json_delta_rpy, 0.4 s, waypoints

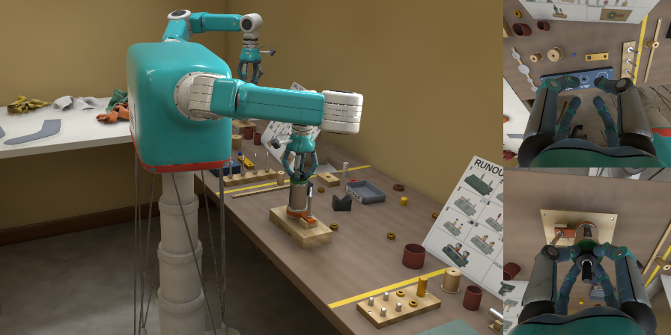R 327 -183 183, 0 1 -100, 54 84 1, 30, tips 0 -22 123, 21 0 123, 0 22 124, -23 0 123. L 352 396 328, 0 1 -100, 72 -69 0, 32, tips 0 23 124, 23 0 123, 0 -23 123, -22 0 123. Base. Camera -242 -1478 771, 29 88 -38, 95 -30 3

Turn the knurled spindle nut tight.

{"right": {"position": {"x": 0.4, "y": 0.2, "z": -0.3}, "rotation": {"roll": -0.4, "pitch": 0.4, "yaw": -50.9}, "grip": 0.10, "thumb": {"thumb_x": 0.0, "thumb_y": 5.7, "thumb_z": -1.6}, "index": {"index_x": -9.0, "index_y": 0.0, "index_z": -2.9}, "middle": {"middle_x": 0.0, "middle_y": -10.4, "middle_z": -4.0}, "ring": {"ring_x": 8.9, "ring_y": 0.0, "ring_z": -3.3}}, "left": {"thumb": {"thumb_x": 0.0, "thumb_y": 0.2, "thumb_z": 0.3}, "index": {"index_x": -0.3, "index_y": 0.0, "index_z": 0.3}, "middle": {"middle_x": 0.0, "middle_y": -0.5, "middle_z": 0.2}, "ring": {"ring_x": -0.7, "ring_y": 0.0, "ring_z": 0.1}}}
